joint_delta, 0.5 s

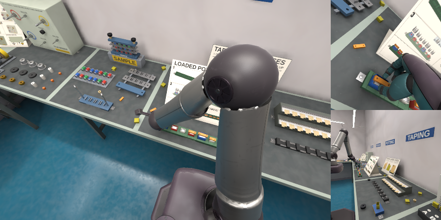R joints -43 32 16 121 96 -37 -50, 353 306 63, -3 0 -100, 100 0 -3, 8, tips 15 30 125, 15 63 126, 6 43 73, -9 40 65, -22 39 59. Torso joints 719. Base. Head 20 57. Camera 8 179 741, 52 18 -84, 34 -94 0

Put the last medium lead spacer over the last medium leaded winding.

R552466522467508572318504t500497500i500503500m500500500r500500500l500500500 B500500500 E499500
